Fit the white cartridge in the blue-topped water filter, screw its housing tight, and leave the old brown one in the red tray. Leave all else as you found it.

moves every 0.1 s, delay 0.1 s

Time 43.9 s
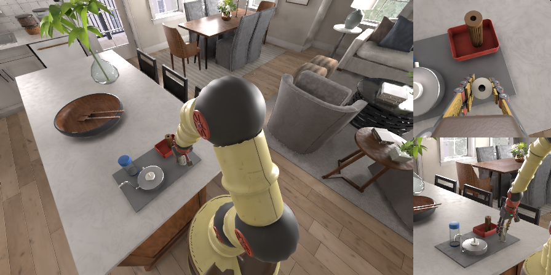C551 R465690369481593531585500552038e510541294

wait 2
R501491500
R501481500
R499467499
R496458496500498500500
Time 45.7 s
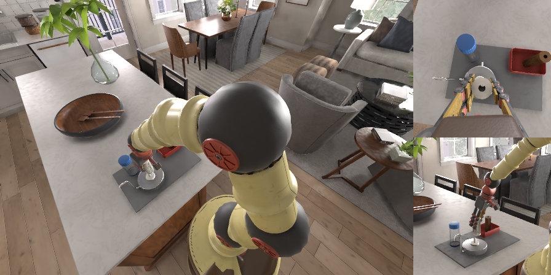C551 R426667343472594521558499581038e512536282

hold
hold
R501498500
hold
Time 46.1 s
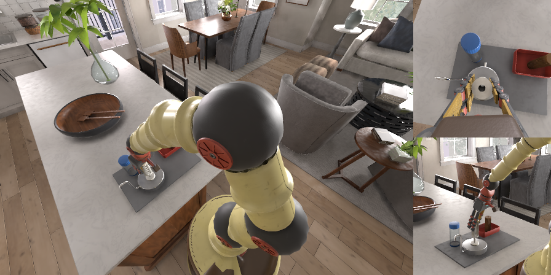C551 R425669342471593521557500582038e511536282

hold
hold
R501504501
R501510501
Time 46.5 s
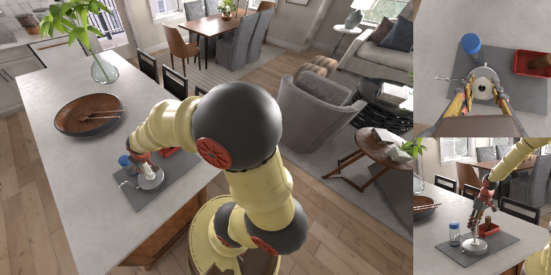C551 R424669342471593521557500582038e510536282

R500513501
R501513501
R502513500
R502513500
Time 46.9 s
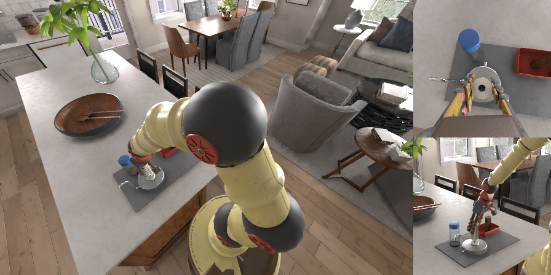C551 R424675342471594520557500582038e507537285

R502510500
R501507500
hold
hold
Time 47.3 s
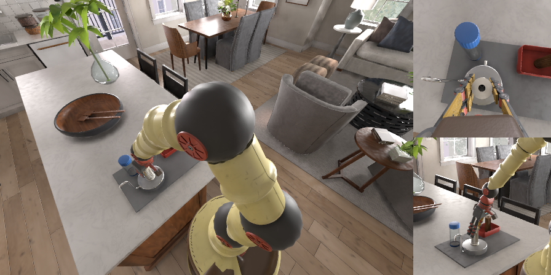C551 R424680342471593521557500582038e504539287

R501502500500500500515
hold
hold
hold
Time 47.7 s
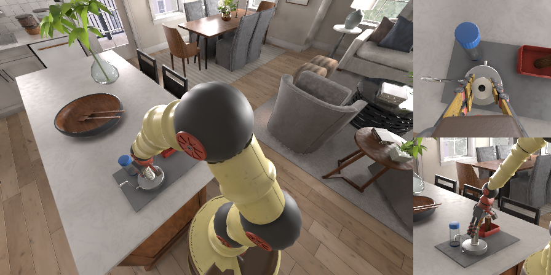C551 R424680343471593521557500582038e503539287

hold
hold
hold
hold
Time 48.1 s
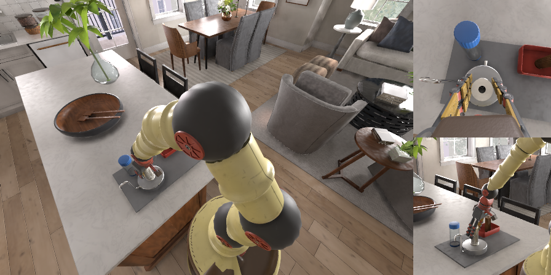C551 R424681342471593521557500582053e504539287

hold
hold
hold
hold
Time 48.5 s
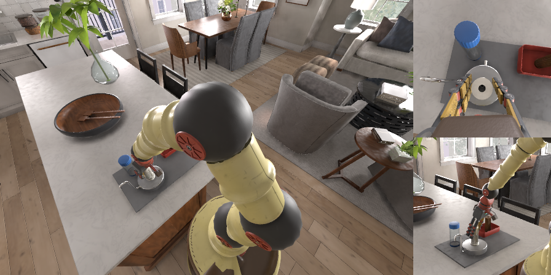C551 R424680342471593521557500582053e503539287

R502491500500498500537
R502481500501496500500
R502468500502494499500
R502459500502492498500
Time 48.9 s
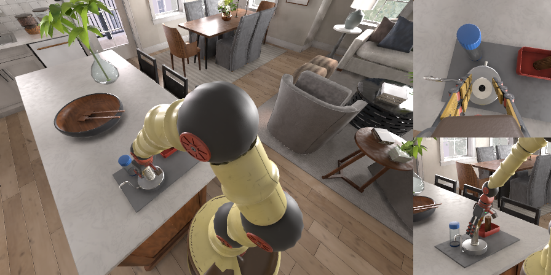C551 R424677342470593520555499584053e506538285

R497458502502490496500
R491464504502488494500
R484480507501486492500
R479495509499486491500
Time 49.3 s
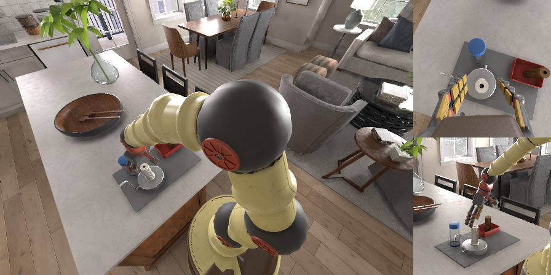C551 R422660343472594519541493591084e511535282

R476502510498485491500
R477503510498485491500
R478502509498485491500
R479502508498485492500
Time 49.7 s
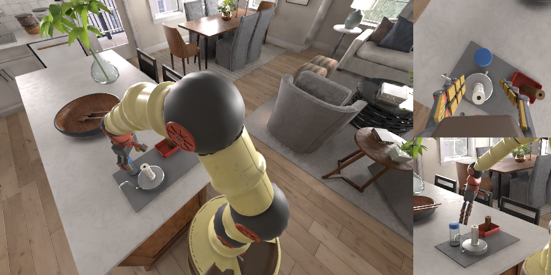C551 R412660347483598512519491598090e499537289

R478503509497485492500
R478503509497485492500
R479503509497487494500
R483502508497489495500
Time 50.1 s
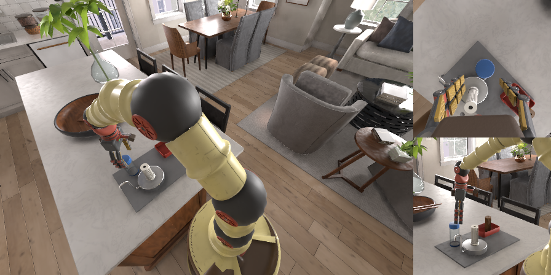C551 R402662351495600504494495600090e484542298

R490501505498492497500
R495499502499495499500
R499498500
R501498500500500500500
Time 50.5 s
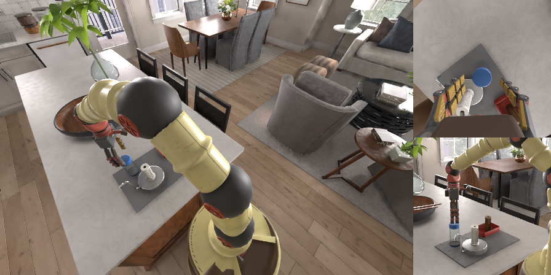C551 R397663353500600500481500598090e477546302

hold
hold
hold
R502499500
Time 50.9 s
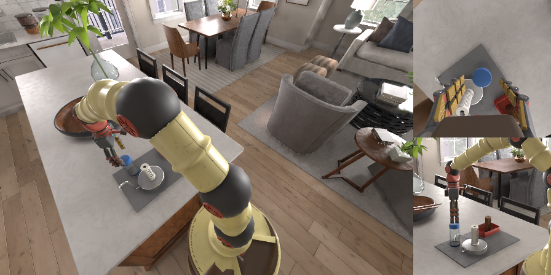C551 R396663353500600500481500598090e476546303

hold
R503499500
hold
hold
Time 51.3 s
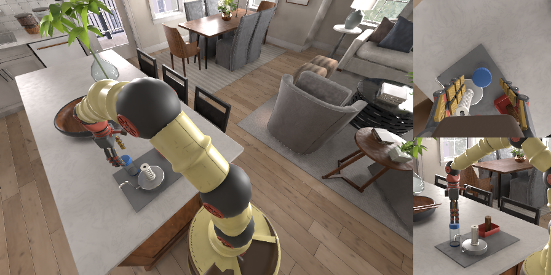C551 R396664353500600500481500598090e477546303

hold
R501507500500500500491
R502517500
R502525500
R502526501
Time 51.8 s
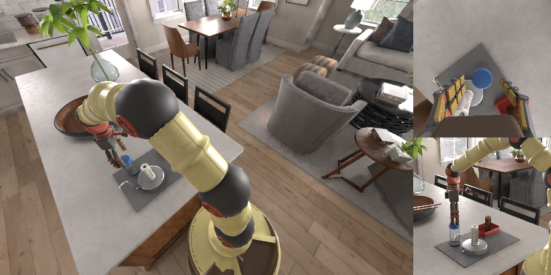C551 R396668353501600500481500598090e475548304

R502520500
R502511500500500501460
R502502500500500501460
R502499500500500500460
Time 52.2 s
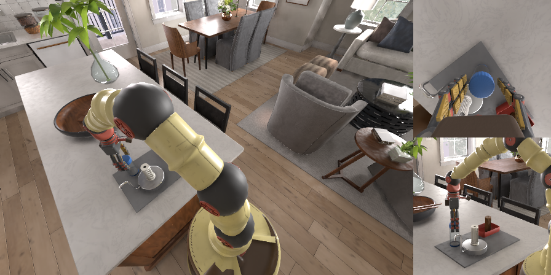C551 R397677353500600500481500598076e473551305

R501498500500500500460
R501498500500500500460
R501498500500500500490
R501498500500500500490
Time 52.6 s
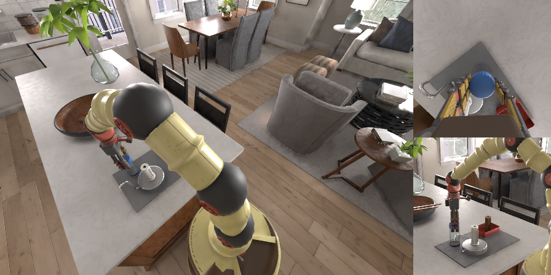C551 R396677353500600500481500598056e472551306

R502498500500500501490
hold
hold
hold
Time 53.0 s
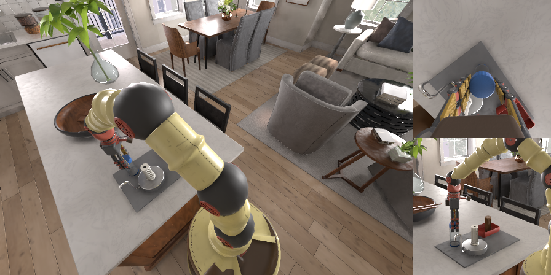C551 R397677353500600500481500598056e473551306

hold
hold
hold
hold
R501497500
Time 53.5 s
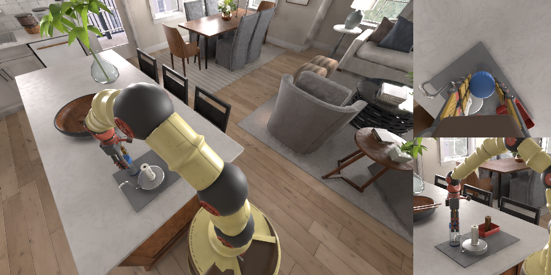C551 R397677353500600500481500598056e472551306

hold
hold
hold
R502490500500497500500
R502481500500494500500
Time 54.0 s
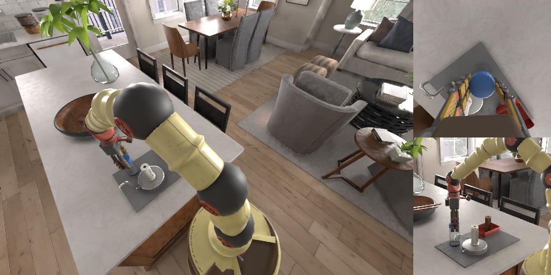C551 R396677353500600500481500598056e473551305

R502467500500489500500
R502457499500485500500
R502451499500483500500
R502451500500482499500
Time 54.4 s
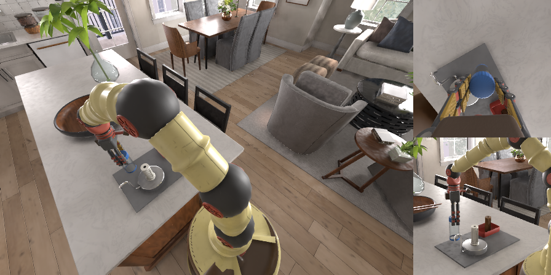C551 R397665353500600500466500594056e477546303

R503453500500482499500
R505456499500482500500
R511463496500482500500
R516470494500483500500
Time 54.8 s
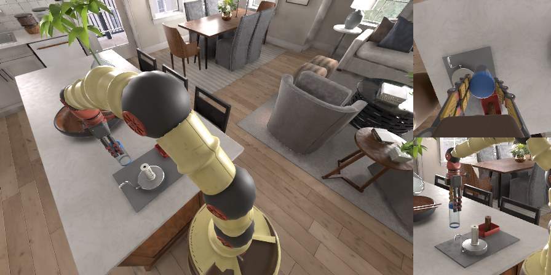C551 R397645353500600500442500581056e483541299

R521478492500483500500
R525484491500482500500
R529490489500482499500
R532494488500482499500
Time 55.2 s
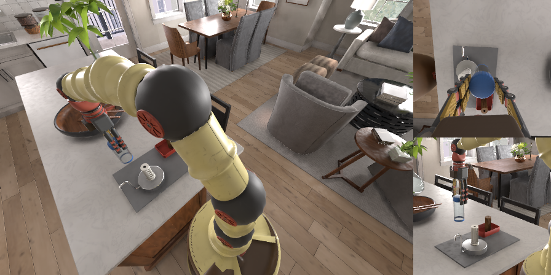C551 R405635350500600501422499562056e492537294

R534497488500482499500
R534499488500483500500
R530502489500485500500
R524504491500488499500
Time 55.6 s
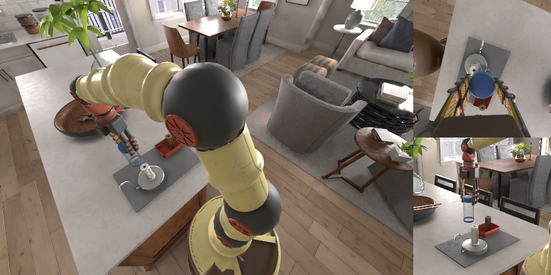C551 R419634344500600501408499539056e503533287

R514505495500493499500
R506504498
R502502500
R502499500499500500500
